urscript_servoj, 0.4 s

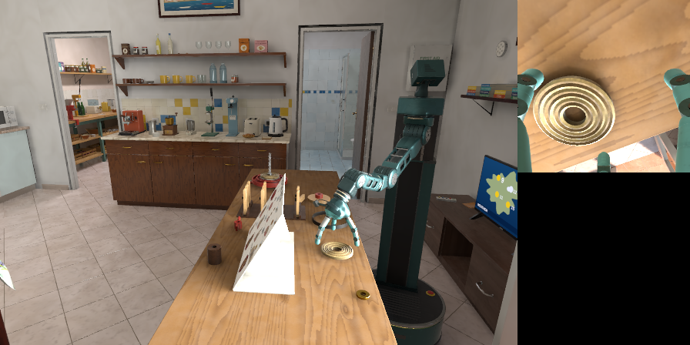R joints 22 57 51 -14 -71 -160, 657 -260 39, 0 0 -100, -74 67 0, 148, tips 0 -85 152, 73 42 153, -73 42 152. Torso joints 581. Base. Camera 1826 -67 635, -88 -39 -28, -41 91 0
servoj([0.3855, 0.9995, 0.8920, -0.2362, -1.2309, -2.7908])
rq_move(0)
set_thumb([0.000, -0.085, 0.152])
set_index([0.073, 0.042, 0.153])
set_middle([-0.073, 0.042, 0.152])
set_torso([0.581])
set_base([0.000, 0.000, 0.0000])

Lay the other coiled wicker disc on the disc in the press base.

servoj([0.3872, 0.9776, 0.8603, -0.2405, -1.1786, -2.7780])
set_index([0.073, 0.043, 0.153])
set_middle([-0.073, 0.043, 0.152])
set_base([0.000, 0.000, -0.0002])
